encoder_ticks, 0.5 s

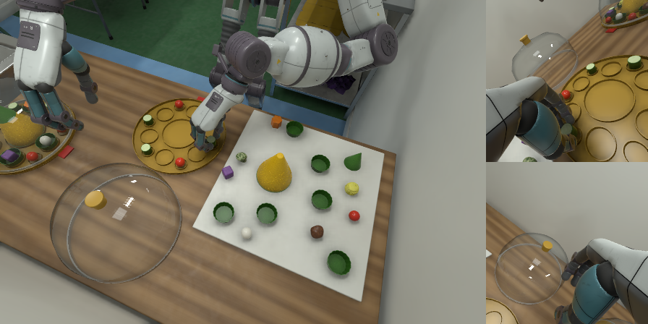R joints 89 28 -55 95 -140 88 -134, 840 -54 237, 0 0 -100, 100 9 0, 48, tips 21 24 153, 34 92 155, 9 92 154. L joints 54 40 -38 114 36 -74 25, 689 148 42, 0 0 -100, -93 36 0, 17, tips 22 -40 153, 34 -77 154, 9 -77 155. Torso joints 464. Base. Camera 1049 360 624, -47 -15 -87, -35 94 3
3065,2365,1422,3134,455,3046,522,48,21,24,153,34,92,155,9,92,154,2661,2504,1616,3347,2454,1206,2336,17,22,-40,153,34,-77,154,9,-77,155,464,0,0,2048

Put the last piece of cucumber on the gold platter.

3065,2365,1422,3134,455,3046,522,48,22,24,153,34,92,154,9,92,155,2651,2503,1613,3341,2446,1219,2334,2,22,-50,151,33,-73,154,8,-72,153,464,0,0,2048
